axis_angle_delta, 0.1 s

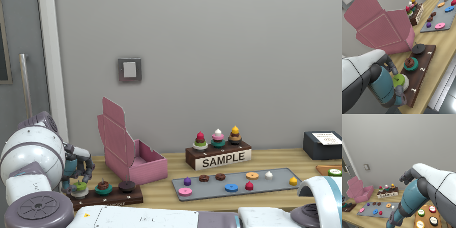R 634 -30 310, 7 78 -62, 94 15 29, 119, tips 21 -14 152, 30 130 154, 6 130 155. L 614 793 51, 0 0 -100, -94 35 0, 21, tips 24 -29 133, 25 -86 135, 9 -54 87. Base. Camera -534 402 660, 95 9 -31, 8 -100 -2

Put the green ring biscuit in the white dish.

right position: 0.0 0.0 0.0; thumb: 0.0 0.0 0.0; index: 0.0 0.0 0.0
left position: 0.0 0.0 -0.7; rotation: 0.25 0.94 0.22 0.1; gripper: 1.9; thumb: 0.0 -0.1 -0.1; index: 0.0 0.1 0.0; middle: 0.0 0.0 0.0
base: 0.0 0.0 0.0
